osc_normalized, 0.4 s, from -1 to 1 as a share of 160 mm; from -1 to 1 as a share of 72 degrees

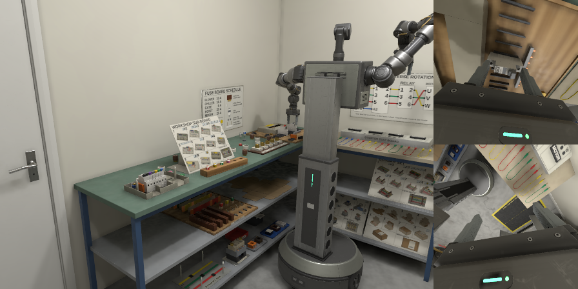R 419 -260 531, 0 0 -100, 90 -44 0, 110. L 524 579 87, 0 0 -100, 6 -100 0, 65. Base. Camera -1940 -898 635, 69 67 -25, 69 -72 -1

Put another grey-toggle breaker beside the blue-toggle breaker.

[0.000, 0.000, 0.000, 0.000, 0.000, 0.000, -1.00, 0.000, 0.001, -0.048, 0.000, 0.000, 0.000, -0.18, 0.000, 0.000, 0.000]
